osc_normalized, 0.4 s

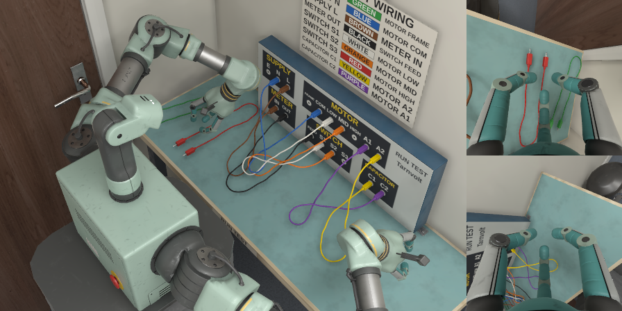R 486 -370 199, 64 -6 -77, -76 6 -64, 29, tips 0 -23 146, 20 12 146, -20 11 146. L 441 350 110, -40 42 -81, -56 59 58, 30, tips 0 23 147, 20 -11 146, -20 -11 147. Base. Camera -261 -752 1411, 40 54 -75, 78 -62 -3

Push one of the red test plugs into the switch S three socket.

[0.000, -0.003, 0.004, 0.000, 0.000, 0.000, 0.59, 0.000, 0.000, 0.000, 0.000, 0.000, 0.000, 0.000, 0.000, 0.000, -0.022, 0.002, -0.151, 0.040, 0.087, 0.672, 0.58, 0.000, 0.000, 0.000, 0.000, 0.000, 0.000, 0.000, 0.000, 0.000, 0.000, 0.000, 0.000]
